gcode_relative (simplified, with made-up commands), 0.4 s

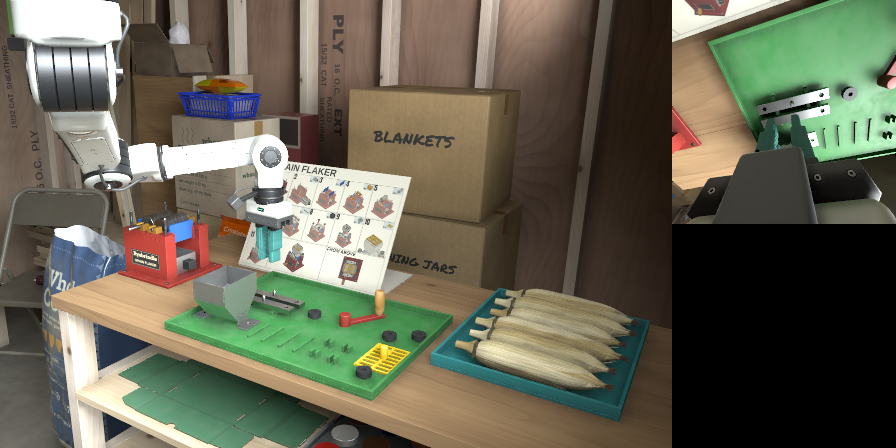R 759 -22 117, 0 1 -100, -8 -100 -1, 22. Base. Camera -237 -798 544, 82 50 -27, 52 -85 2

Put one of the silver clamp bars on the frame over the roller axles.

G91 G1 X-1.5 Y-12.4 Z-39.1 A0.1 B0.1 C3.3 S21.6
